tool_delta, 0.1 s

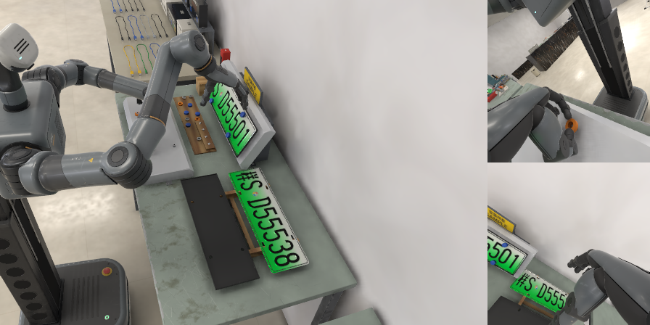R 2 721 1021, 0 100 0, 97 0 23, 96, tips 17 -13 122, 29 106 123, 6 107 125, -18 107 121. L -291 1143 1247, -4 100 -3, 20 4 98, 7, tips 17 -29 108, 25 -61 109, 6 -44 65, -13 -42 59. Base. Camera 1209, 6 69 72, 100 -9 0

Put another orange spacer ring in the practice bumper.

R500500500t500500500i500500500m500500500r500500500 L499499504500500500493t501498498i500503498m500500500r500500500 B500500500
